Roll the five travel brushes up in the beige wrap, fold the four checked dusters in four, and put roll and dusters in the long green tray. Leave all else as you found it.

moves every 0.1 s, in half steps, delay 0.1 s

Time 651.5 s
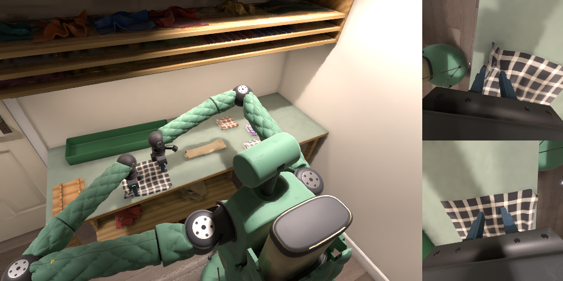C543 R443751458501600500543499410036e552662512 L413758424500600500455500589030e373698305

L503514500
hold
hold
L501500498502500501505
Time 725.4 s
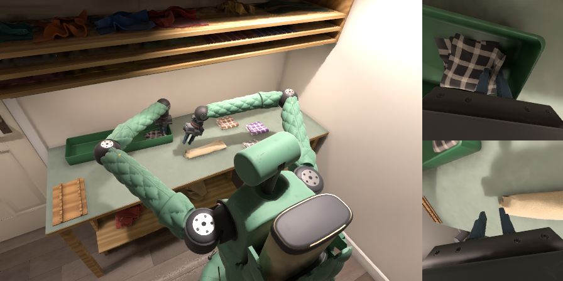C543 R474740498458589480580547539029e621675529 L432758542491600497593509537017e396687424

L501460498501500496504
L498450496502500494500
L495444496504500493505
L494446495504500493500
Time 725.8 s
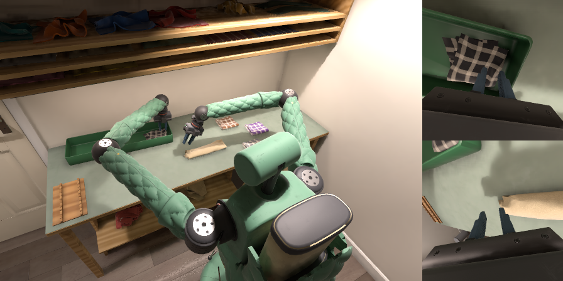C543 R474740498458588479580547539029e621675529 L432749541496600498593505537025e395684422

L495450496502500494500
L497470497501500496500
hold
hold
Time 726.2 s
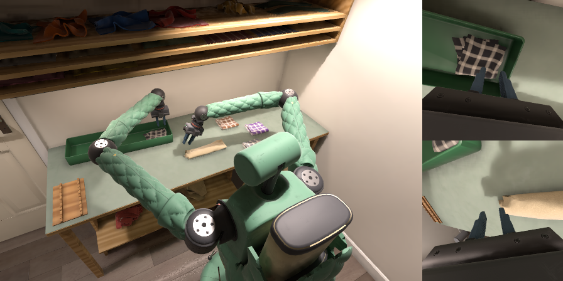C543 R474740498458589480580547539029e621675529 L431740541500600500593500537030e394682419

hold
L487508502503500503491e505510510
L471520507507500504483e500516506
L461530509507500504500e499524504
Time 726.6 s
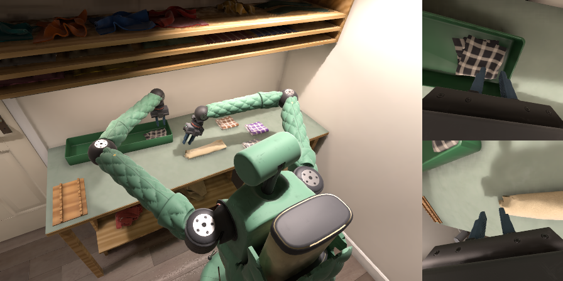C543 R474740498458588480580547539029e621675529 L429741541500600501593500537030e393682419

L457534510507500504493e501528508
L461534512507500504500e500530506
L469530508507498504495e500528506
L476528503507498504500e500524506
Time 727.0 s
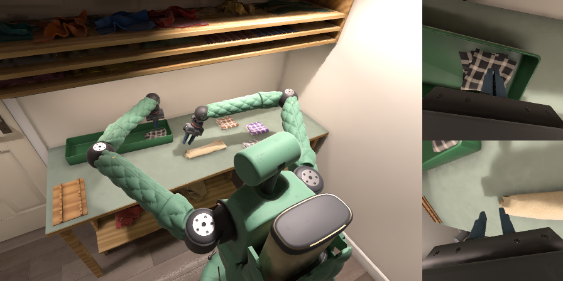C543 R474740498458589480580547539029e621675529 L420749544497600506593500537003e391686417

L485526503e503522508
L490524499
L496522499
L496520499
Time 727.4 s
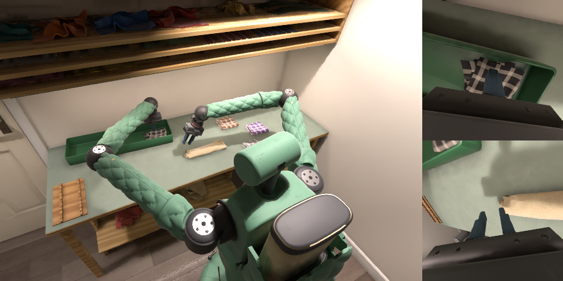C543 R474740498458589480580547539029e621675529 L416755545496599509593500537000e390689416

L497518500
L498514499
L498512499
hold
